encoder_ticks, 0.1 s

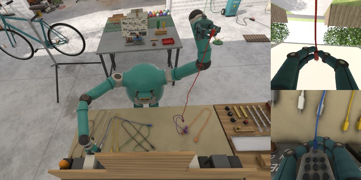R joints 102 68 -96 64 111 -71 -84, 609 -387 910, 9 7 -99, -12 99 5, 5, tips 0 -13 145, 12 8 146, -12 10 147. L joints 153 68 -32 75 53 -98 -67, 379 308 1711, 100 -1 9, 1 100 0, 5, tips 0 13 145, 12 -8 146, -12 -10 147. Torso joints 450. Base. Camera 974 34 2038, -67 -9 -74, -2 99 -10
3205,2827,955,2773,3308,1244,1097,5,0,-13,145,12,8,146,-12,10,147,3786,2822,1684,2901,2647,928,1281,5,0,13,145,12,-8,146,-12,-10,147,450,0,0,2048

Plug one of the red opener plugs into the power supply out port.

3199,2796,963,2714,3313,1232,1071,0,0,7,135,12,-7,139,-12,-7,138,3784,2821,1684,2901,2647,930,1281,0,0,-7,135,12,6,139,-12,7,139,450,0,0,2048
